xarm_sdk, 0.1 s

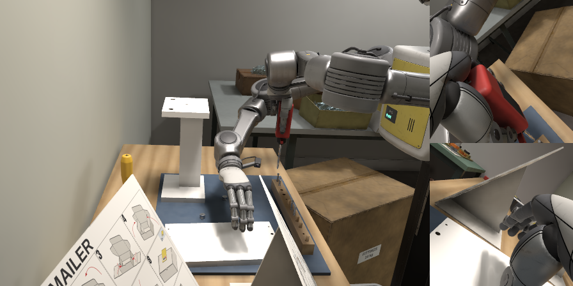R 612 191 65, 0 47 -88, 0 88 47, 97, tips 10 -5 132, 25 109 135, 7 108 136, -11 109 131. L 442 -99 226, -8 0 -100, 26 97 -2, 35, tips 14 -25 133, 24 -76 135, 5 -76 135, -11 -47 60. Base. Camera 805 1023 590, -13 -93 -35, -99 12 6
right.set_servo_cartesian([611.7, 190.7, 65.4, 151.8, 0.3, -179.9])
right.set_gripper_position(796)
right.move_thumb(9.6, -5.0, 132.4)
right.move_index(24.7, 108.6, 135.5)
right.move_middle(6.8, 108.2, 135.6)
right.move_ring(-11.2, 108.8, 131.4)
left.set_servo_cartesian([442.3, -98.9, 226.2, -179.0, -4.6, 165.1])
left.set_gripper_position(289)
left.move_thumb(14.4, -24.7, 133.5)
left.move_index(24.4, -76.4, 135.5)
left.move_middle(5.2, -75.8, 135.5)
left.move_ring(-11.4, -46.7, 60.2)
base.move(0.0, 0.0, 0.0)

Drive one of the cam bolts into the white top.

right.set_servo_cartesian([611.6, 191.7, 54.3, 150.0, 0.1, -179.8])
right.set_gripper_position(849)
right.move_thumb(7.5, -17.7, 129.2)
right.move_middle(6.8, 108.4, 135.6)
right.move_ring(-11.1, 109.0, 131.3)
left.set_servo_cartesian([441.9, -98.7, 223.6, -179.3, -5.1, 165.1])
left.set_gripper_position(169)
left.move_thumb(25.3, -72.4, 112.4)
left.move_index(23.1, -50.7, 127.2)
left.move_middle(5.3, -50.3, 124.2)
left.move_ring(-11.4, -46.8, 60.2)
base.move(0.0, -0.1, 0.0)
